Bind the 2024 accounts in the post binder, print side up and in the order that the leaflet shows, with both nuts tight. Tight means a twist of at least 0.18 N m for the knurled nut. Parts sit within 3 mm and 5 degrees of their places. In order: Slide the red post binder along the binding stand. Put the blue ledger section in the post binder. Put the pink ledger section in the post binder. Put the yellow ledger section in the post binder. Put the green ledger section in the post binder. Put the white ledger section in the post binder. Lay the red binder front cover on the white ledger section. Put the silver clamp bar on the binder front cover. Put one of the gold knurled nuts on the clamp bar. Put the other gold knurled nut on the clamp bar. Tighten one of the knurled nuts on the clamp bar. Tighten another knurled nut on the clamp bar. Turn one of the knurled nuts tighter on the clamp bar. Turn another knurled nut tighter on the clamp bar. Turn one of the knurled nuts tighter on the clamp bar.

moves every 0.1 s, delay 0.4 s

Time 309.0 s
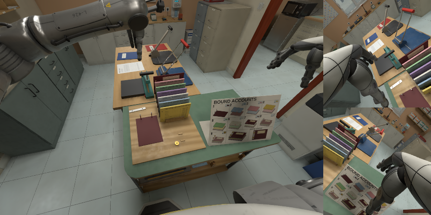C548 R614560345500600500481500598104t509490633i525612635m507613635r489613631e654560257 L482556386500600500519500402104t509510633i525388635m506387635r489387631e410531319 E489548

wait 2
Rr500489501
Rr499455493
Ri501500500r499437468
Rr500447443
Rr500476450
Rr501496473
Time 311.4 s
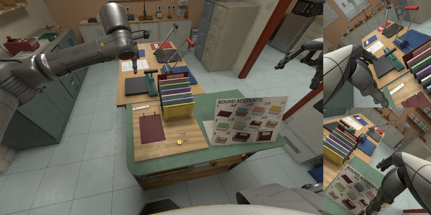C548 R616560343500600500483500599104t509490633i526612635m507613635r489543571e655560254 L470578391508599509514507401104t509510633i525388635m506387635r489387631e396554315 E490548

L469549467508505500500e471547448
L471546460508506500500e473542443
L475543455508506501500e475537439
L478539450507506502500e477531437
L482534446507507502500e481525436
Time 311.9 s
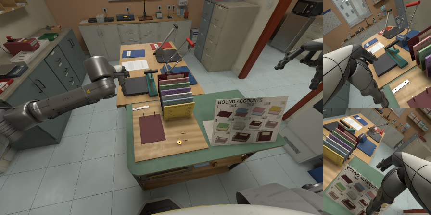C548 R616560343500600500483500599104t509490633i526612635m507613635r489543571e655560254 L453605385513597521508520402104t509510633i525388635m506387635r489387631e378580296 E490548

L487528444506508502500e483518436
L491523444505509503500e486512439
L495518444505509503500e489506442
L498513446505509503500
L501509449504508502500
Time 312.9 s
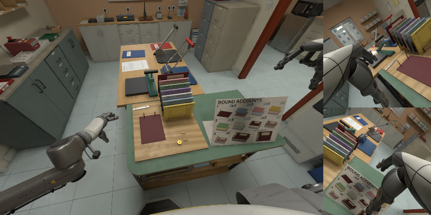C548 R616560343500600500483500599104t509490633i526612635m507613635r489543571e655560255 L439635334514590541480543412104t509510633i525388635m506387635r489387631e360602234 E490548

L502499484501503501500
L501500491500502500500
hold
L500500498
hold
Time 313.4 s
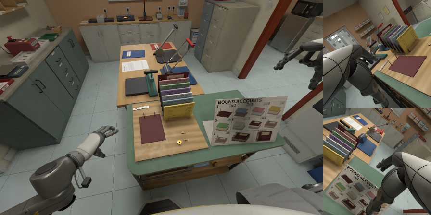C548 R616560344500600500483500599104t509490633i526612635m507613635r489543571e655560255 L441635317516589543469545416104t509510633i525388635m506387635r489387631e358599218 E490548

hold
hold
hold
L499499498
hold
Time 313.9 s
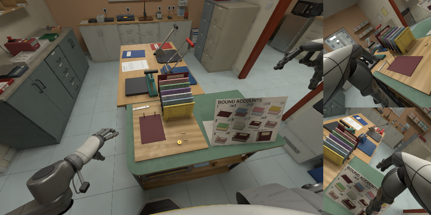C548 R616560344500600500483500599104t509490633i526612635m507613635r489543571e655560255 L442635314516589542468545417104t509510633i525388635m506387635r489387631e358598216 E490548

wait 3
R500501500500500501500
R500505503500501502500e499508504
R500509507500502503500e498515508
R499514511499503504500e497518511
R498518515499503505500e495520515
R494522519499502507500e493526518
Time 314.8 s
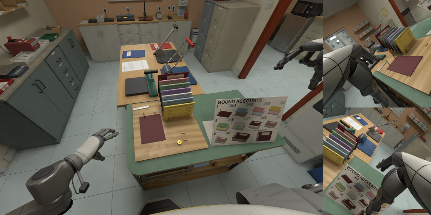C548 R616561344499600500483500599104t509490633i526612635m507613635r489543571e655560255 L442635314516589542468545417104t509510633i525388635m506387635r489387631e358598216 E490548

R489525523498502507500e490527526
R483528528498502507500e487530531
R475530532498501507500e483531536
R465531535497499507500e479531540
R454529538497498506500e474528547
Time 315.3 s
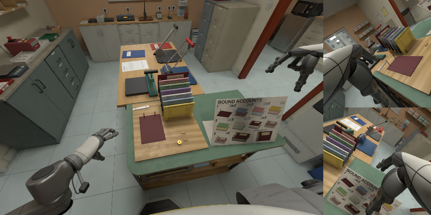C548 R615569351491600498487501599104t509490633i526612635m507613635r489543571e653570261 L442635314516589542468545417104t509510633i525388635m506387635r489387631e358598216 E490548

R444527539498496504500e469525551
R433524539498495502500e464521554
R424519537499493500500e459514557
R416513534500492498500e454509558
R411507529501491496500e451500558
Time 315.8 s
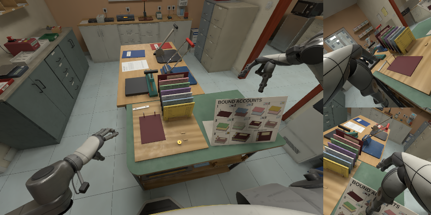C548 R599585369478597491487506599104t509490633i526612635m507613635r489543571e643585281 L442635314516589542468545417104t509510633i525388635m506387635r489387631e358598216 E490548

R409501524503490494500e449493555
R411497518505490492500e448487551
R414493511506490491500e447482546
R419491506508491490500e449478540
R425489502509491490500e451475534
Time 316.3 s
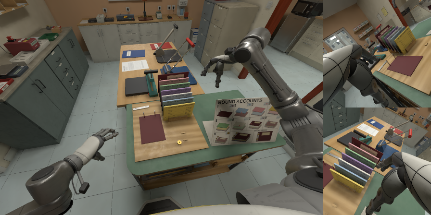C548 R564594386480597485475510596104t509490633i526612635m507613635r489543571e622590311 L442635314516589542468545417104t509510633i525388635m506387635r489387631e358598215 E490548

R434488499509492490500e454475528
R443488497510493490500e458475523
R452489496510494491500e464476518
R461489495509495493500e468478514
R470491496507496494500e476483509
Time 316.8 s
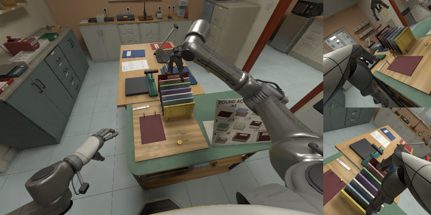C548 R517592395502600492459508591104t509490633i526612635m507613635r489543571e595579335 L442635314516589542468545417104t509510633i525388635m506387635r489387631e359598215 E490548

R480493496506497496500e482487506
R488495497504498498500e488491504
R495497498502499499500
hold
hold
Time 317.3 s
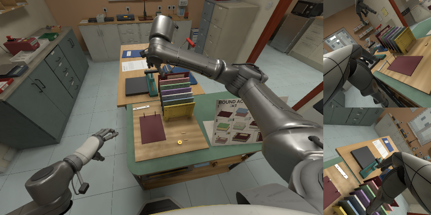C548 R495587394518598507451502587104t509490633i526612635m507613635r489543571e577567344 L442635314517589542468545417104t509510633i525388635m506387635r489387631e359598215 E490548

hold
hold
hold
R503498498
hold
hold
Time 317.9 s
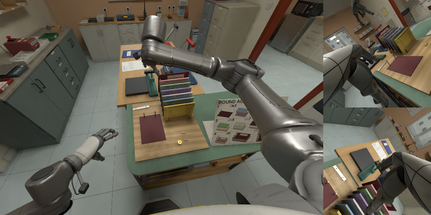C548 R490585394521597512449500586104t509490633i526612635m507613635r489543571e574564345 L442635314517589542468545417104t509510633i525388635m506387635r489387631e359598215 E490548

hold
R502524498t501505501i500496501m500497500
R502550498t501508501i500493501m500493500
R502562499t502511500i500490500m500490500
R501561500t502510500i500490499m500490500
R501561499t502510500i500491499m500490500e503532489
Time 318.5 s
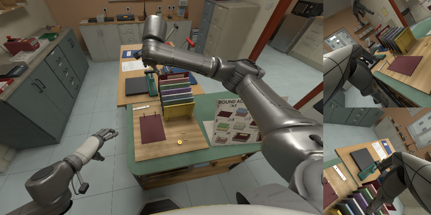C548 R490586394521597513449500586104t509490633i526612635m507613635r489543571e575564345 L442635314517589542468545417104t509510633i525388635m506387635r489387631e359598215 E490548

R502561498t502509500i500491500m500489500e502531488
R502561498t502510500i500490500m500489500e501531487
R501561498t502511500i500489500m500489500e498531486
R501561499t502510500i500489500m500489500e497530486
R502557499t502510500i500489500m500489500
